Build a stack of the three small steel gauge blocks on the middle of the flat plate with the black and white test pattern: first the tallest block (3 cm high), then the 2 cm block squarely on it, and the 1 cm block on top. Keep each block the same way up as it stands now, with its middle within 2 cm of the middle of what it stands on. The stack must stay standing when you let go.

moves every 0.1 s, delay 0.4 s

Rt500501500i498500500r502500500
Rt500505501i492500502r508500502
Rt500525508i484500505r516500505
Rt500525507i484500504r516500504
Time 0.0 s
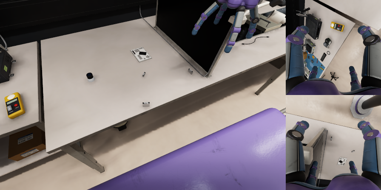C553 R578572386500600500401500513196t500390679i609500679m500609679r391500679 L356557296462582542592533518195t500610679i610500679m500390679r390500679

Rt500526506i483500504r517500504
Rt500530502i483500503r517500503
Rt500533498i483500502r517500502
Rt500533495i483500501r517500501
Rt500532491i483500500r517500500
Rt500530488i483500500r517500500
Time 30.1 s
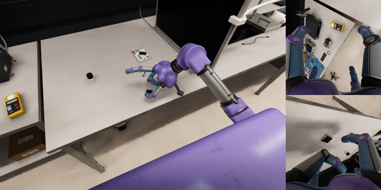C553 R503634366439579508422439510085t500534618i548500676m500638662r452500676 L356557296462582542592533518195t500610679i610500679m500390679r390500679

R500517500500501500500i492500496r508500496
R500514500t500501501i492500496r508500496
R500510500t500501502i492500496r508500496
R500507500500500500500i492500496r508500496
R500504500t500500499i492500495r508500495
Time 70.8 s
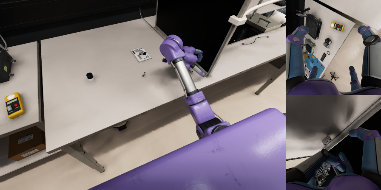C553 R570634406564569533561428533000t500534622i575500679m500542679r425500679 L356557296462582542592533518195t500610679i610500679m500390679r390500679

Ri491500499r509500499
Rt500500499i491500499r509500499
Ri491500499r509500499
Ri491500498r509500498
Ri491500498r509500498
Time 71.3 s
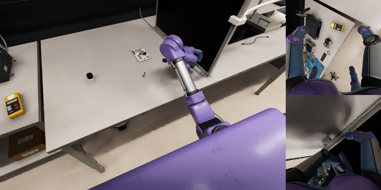C553 R570634406564569533561428533000t500534623i563500679m500542679r436500679 L356557296462582542592533518195t500610679i610500679m500390679r390500679

Rt500500501i491500498r509500498
Rt500500503i491500498r509500498
Rt500500501i491500497r509500497
R500506500t500500498i491500497r509500497
R500517499500501500500i491500497r509500497
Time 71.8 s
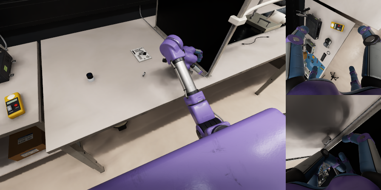C553 R570634406564569533561428533000t500534622i550500677m500542679r450500677 L356557296462582542592533518195t500610679i610500679m500390679r390500679

R500523499t500500499i492500497r508500497
R499521499i492500496r508500496
R499515500t500500501i492500496r508500496
R499510500t500500502i492500496r508500496
R500506500t500500501i492500496r508500496
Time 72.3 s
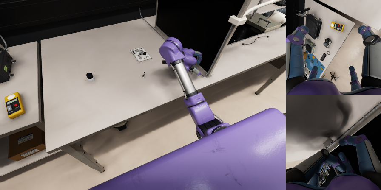C553 R570637406564569533561428532000t500534622i537500673m500542679r462500673 L356557296462582542592533518195t500610679i610500679m500390679r390500679

Rt500500499i492500496r508500496
Ri492499496r508500496
Ri492499496r508500496
hold
Rt500500498
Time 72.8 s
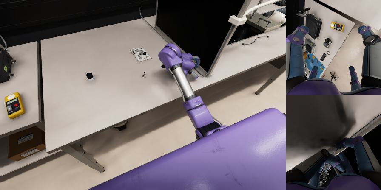C553 R570644406564569533562428532000t500534623i525501667m500542679r474500667 L356557296462582542592533518195t500610679i610500679m500390679r390500679

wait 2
R495493503
R488486507500499500500
R477483513500496500500
R468484519500493500500
R460485523500491500500
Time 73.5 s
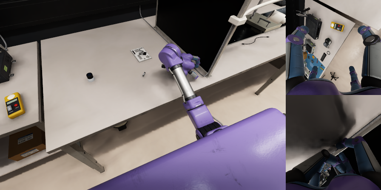C553 R570644406564569533561428532000t500534620i525500667m500542679r475500667 L356557296462582542592533518195t500610679i610500679m500390679r390500679

R456486525501489500500
R455487526501488500500
R455488527501487500500
R454488527501488500500
R454489527501488500500
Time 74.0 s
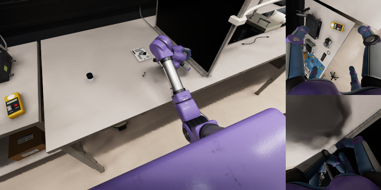C553 R554636415560570539558428539000t500534620i525500667m500542679r475500667 L356557296462582542592534518195t500610679i610500679m500390679r390500679

R454490527501488500500
R455491527501488500500
R454492527500489500500
R454494527500490500500
R455496527501491500500
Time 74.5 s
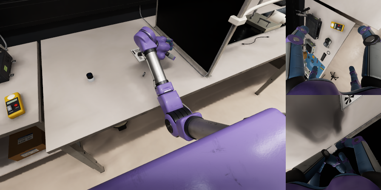C553 R533630429552569550549428549000t500534620i525499667m500542679r475500667 L356557295462582542592534518195t500610679i610500679m500390679r390500679

R457499526501491501500
R462502523501493501500
R470507518501496501500
R479512512
R488514507
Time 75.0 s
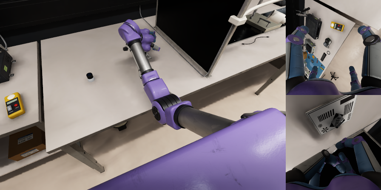C553 R506627445542569559538428557000t500534620i525499667m500542679r475500667 L356557296462582542592534518195t500610679i610500679m500390679r390500679

R495510503
R499504501500499500500
hold
hold
hold
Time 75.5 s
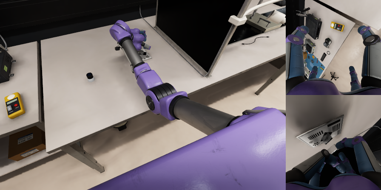C553 R494631452539569561536428559000t500534620i525499667m500542679r475500667 L356557296462582542592533518195t500610679i610500679m500390679r390500679

R500501500500500501500t500499499
R500502501499501501500i494500497r506500497
R500504501499502501500
R500504501499502502500
R500505501499502502500t500501501
R500505501t500501502
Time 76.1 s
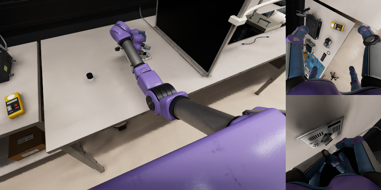C553 R494632452538569561536428559000t500534620i525499667m500542679r475500667 L356557296462582542592533518195t500610679i610500679m500390679r390500679

R500505500
R500505500
R500505500
R500504500
R500503500
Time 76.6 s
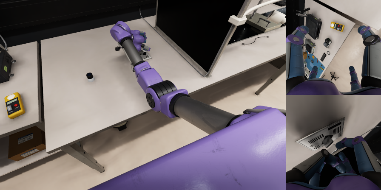C553 R494634453538571559539430559000t500534620i525499667m500542679r475500667 L356557296462582542592533518195t500610679i610500679m500390679r390500679

R500503500
R500503500
R500500500
hold
hold
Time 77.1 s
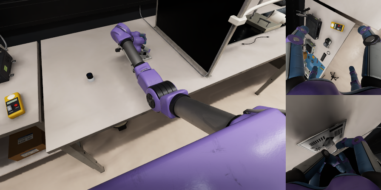C553 R494636453538571559540430559000t500534621i525500667m500542679r475500667 L356557296462582542592533518195t500610679i610500679m500390679r390500679

hold
hold
hold
Rt500499499i503500499m500503499r497500499
Rm500507502
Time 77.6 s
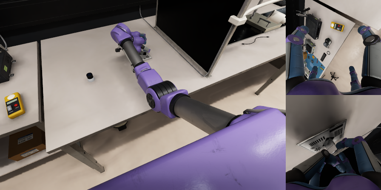C553 R494636453538571559540430559000t500534621i525500667m500542679r475500667 L356557296462582542592533518195t500610679i610500679m500390679r390500679

Rm500508502r497500500
Ri505500501m500508502r495500501
Rt500501501i507500503m500506500r493500503
Rt500501502i507500503m500506500r493500503
Ri507500503m500506500r493500503
Ri506500502m500506500r495500502
Ri503500502m500506500r497500502
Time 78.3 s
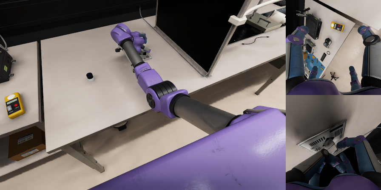C553 R494636453538571559540430559000t500534620i528500666m500549681r472500666 L356557296462582542592533518195t500610679i610500679m500390679r390500679

Rt500500502m500506500
Rt500500501i501500502m500506500r500500502
Rt500500499m500506500r500500501
Ri501500502m500506500r499500502
R500495499t500500499i500500501m500502500r500500501
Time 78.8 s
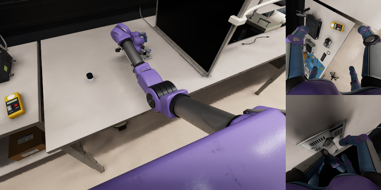C553 R494636453538571559540430559005t500535622i538500670m500559681r462500670 L356557296462582542592533518195t500610679i610500679m500390679r390500679

R499486498m500502500r500500501
R499474496499500500500i501500501r499500501
R499463493499499500500
R500457486498496500500m500501500
R502456476496492501500i501500501m500501500r499500501
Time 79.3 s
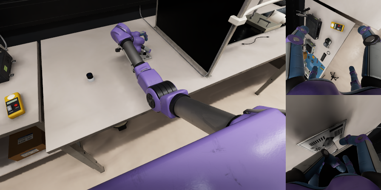C553 R494636453538571559539430559013t500535622i539500673m500567681r461500673 L356557296462582542592533518195t500610679i610500679m500390679r390500679

R503463468494488501500
R504475463493485502500t500500501m500501500r499500501
R504491460492484502500i501500501m500501500r499500501
R505503459491484501500r499500501
R505514458491483501500m500501500r499500501
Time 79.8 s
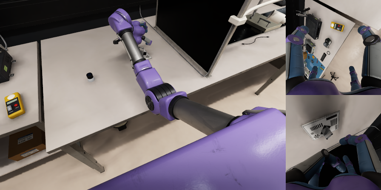C553 R494617446534573559536432563014t500535622i540500674m500567681r460500674 L356557296462582542593533518195t500610679i610500679m500390679r390500679

R505523457491483502500i501500501m500501500r499500501
R506530457491485502500r499500501
R505535460492487501500i501500501m500501500r499500501
R504536466494490501500i501500501r498500501
R503533472495493501500t500500501
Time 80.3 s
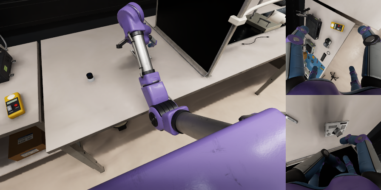C553 R495612428516580558519440578014t500535623i542500675m500568681r458500676 L356557296462582542593533518195t500610679i610500679m500390679r390500679

R502528479496496501500i501500501m500501500
R501523486i501500501r499500501
R500516492i502500501
Rt500500499r499500500
R500502500r499500500
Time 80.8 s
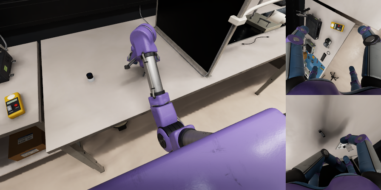C553 R497629406500587550500450587015t500535623i544500677m500569681r456500677 L356557296462582542593533518195t500610679i610500679m500390679r390500679

Ri501500501m500501500
Rt500500501
Ri501500501
Ri501500500
hold
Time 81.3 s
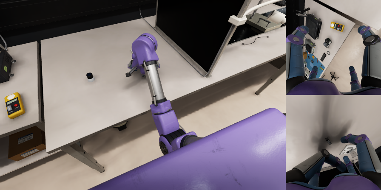C553 R497636402499588548499452588016t500535623i546500678m500570681r454500678 L356557296462582542592533518195t500610679i610500679m500390679r390500679

hold
Ri499500500r501500500
Rt500500499
Rt500499500i498500499r502500499
Rt500500501m500501500
Rt500501500i498500499r502500499
Rt500501500i498500500r502500500
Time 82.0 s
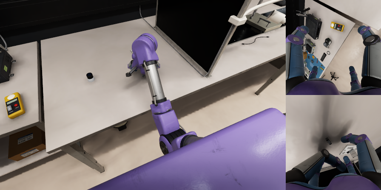C553 R497636402499588548499452588016t500535623i547500679m500570681r454500678 L356557296462582542592533518195t500610679i610500679m500390679r390500679

Rt500499499i498500499r502500499
Rt500499500i498500499r502500499
Ri498500499r502500499
Ri498500499r502500499
hold
Ri498500499r502500499
Ri498500499r502500499
R500502499t500500498i494500498m500504499r506500498
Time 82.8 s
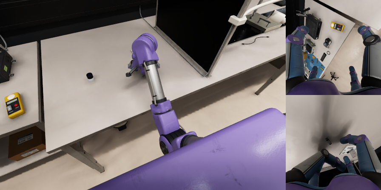C553 R497636402499588548499452588017t500535623i543500677m500571681r459500676 L356557296462582542592533518195t500610679i610500679m500390679r390500679

R500506499501499500500i494500498
R500508499i494500498m500504499r506500498
R501509499i494500497m500504499r506500497
R501509500500499500500t500500502i494500498m500505500r506500498
R500510500i494500497m500504499r506500497
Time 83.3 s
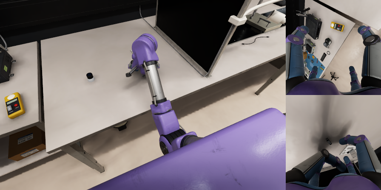C553 R497637402499588548499452588019t500535622i538500675m500573680r463500674 L356557296462582542592533518195t500610679i610500679m500390679r390500679

R500509499500499500500i494500497r506500497
R500509499t500500498i494500497r505500497
R500508500t500500498i495500497m500501500r505500497
R500508500i495500497r505500497
R500506500i495500497r505500497
